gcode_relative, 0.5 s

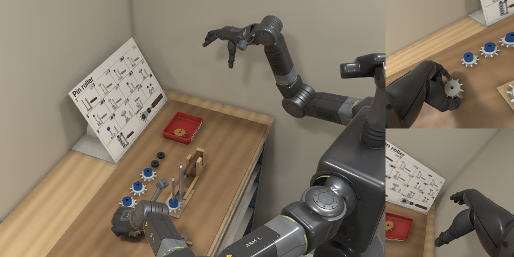R 597 -182 331, 38 -1 -92, 92 0 38, 96, tips 15 -12 123, 21 106 124, 4 106 125, -13 107 122, -28 104 102. L 490 375 33, 8 -26 -96, -96 -28 0, 40, tips 15 -9 125, 15 -85 126, 6 -44 74, -10 -40 66, -21 -39 59. Base. Camera -148 914 1100, 47 -61 -64, -78 -62 1

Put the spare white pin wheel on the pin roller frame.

T2 G91 G1 X0.4 Y0.4 Z0.6 A0.0 B0.0 C0.0 S8.8
T2 M100 (thumb) 0.5 -10.5 -0.4
T2 M100 (index) 0.0 16.2 0.1
